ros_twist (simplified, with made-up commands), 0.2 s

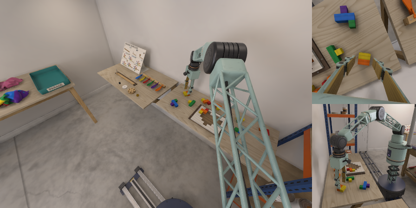R 881 626 70, 0 0 -100, 55 84 0, 73. Base. Camera 37 265 790, 49 47 -74, 69 -72 0

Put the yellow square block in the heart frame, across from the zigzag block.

twist: {linear: {x: -0.002, y: 0.000, z: 0.000}, angular: {x: -0.01, y: 0.01, z: 0.00}}
gripper: {position: 0.073}
cmd_vel: {linear: {x: 0.000, y: 0.000}, angular: {z: 0.00}}
